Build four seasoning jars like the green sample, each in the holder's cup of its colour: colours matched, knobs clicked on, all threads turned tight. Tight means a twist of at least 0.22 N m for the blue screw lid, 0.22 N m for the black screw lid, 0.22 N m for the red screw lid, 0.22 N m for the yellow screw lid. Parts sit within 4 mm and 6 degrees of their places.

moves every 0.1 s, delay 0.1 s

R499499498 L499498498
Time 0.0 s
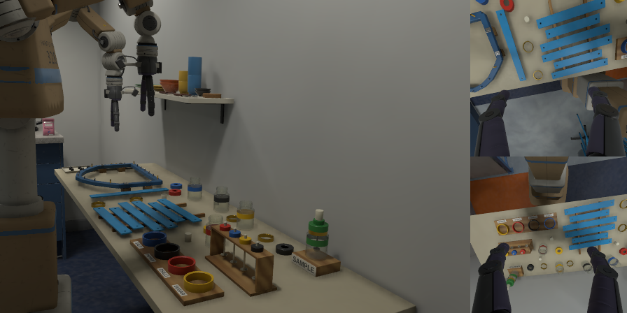C510 R438525564500600500464500593126t500426646i500574647e438444511 L389549656500600500536500407126t500575646i500426647e348441661

L499498499
L498497500500498499500
L497496503501494499500
L496495506501490499500
L494494509501486498500e490499501
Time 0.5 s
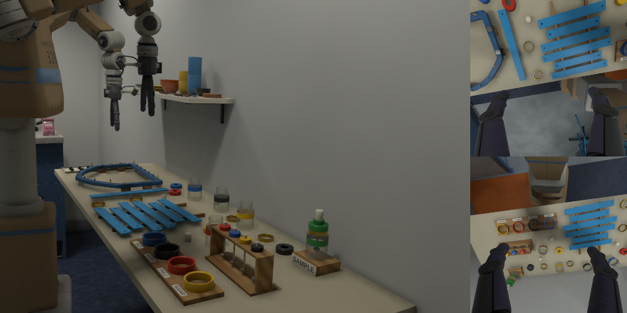C510 R438525564500600500464500593126t500426646i500574647e438444511 L388549657501600500540500408126t500575646i500426647e346441661

L493493511501482497500e486499501
L492493512501479496500e482500502
L490493512501476495500e479502502
L489494512500473495500e477505502
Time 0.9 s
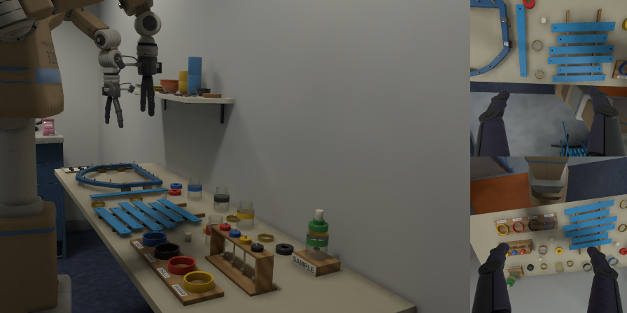C510 R438525564500600500464500593126t500426646i500574647e438444511 L386547662505600502561499421126t500575646i500426647e340441662

L489496510499470495500e477507502
L490498508497467494500e474512503
L491500505495466493500e474515503
L493502501493465493500e476517502
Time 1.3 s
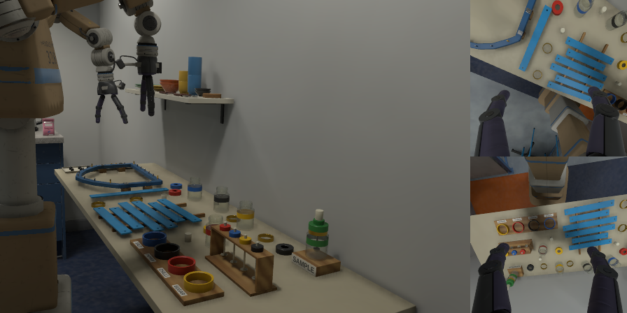C510 R438525564500600500464500593126t500426646i500574647e438444511 L382546667512599503589491455126t500575646i500426647e328444662

L496505496491463493500e478521502
L501507490490464494500e481528504
L506509485488464494500e484533505
L511510481485465494500e491534504
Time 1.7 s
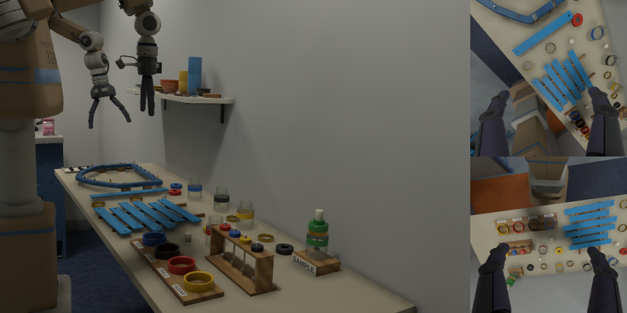C510 R438525564500600500464500593126t500426646i500574647e438444511 L381548666522598500597478507126t500575646i500426647e318453663

L516510476484467495500e497534504
L522508472483468496500e503536505
L527505469483471497500
L531502467483473498500
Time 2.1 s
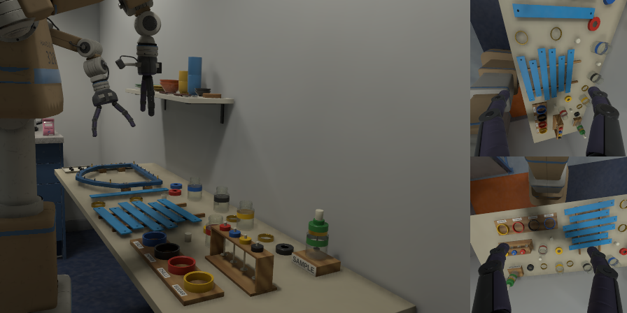C510 R438525564500600500464500593126t500426646i500574647e438444511 L389553657532594491579479558126t500575646i500426647e315467665

L533499465484475499500e523526506
L533495464485478500500e528520504
L536491463486479501500e536514504
L534488465488480502500e538508503
